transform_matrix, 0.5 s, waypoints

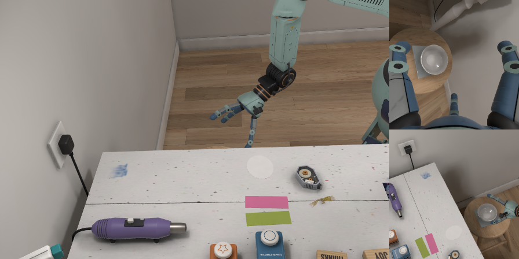R 356 -420 645, 78 -23 -59, 6 -90 43, 142, tips 0 -91 141, 79 45 141, -79 46 141. Camera 1051 315 1512, -46 -61 -65, -74 66 -9
matrix: 0.628 0.058 0.776 0.356 0.371 -0.899 -0.233 -0.420 0.684 0.435 -0.586 0.645; gripper: 0.142; thumb: 0.000 -0.091 0.141; index: 0.079 0.045 0.141; middle: -0.079 0.046 0.141

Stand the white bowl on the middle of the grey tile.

matrix: 0.627 0.060 0.777 0.355 0.372 -0.899 -0.231 -0.419 0.685 0.434 -0.586 0.647
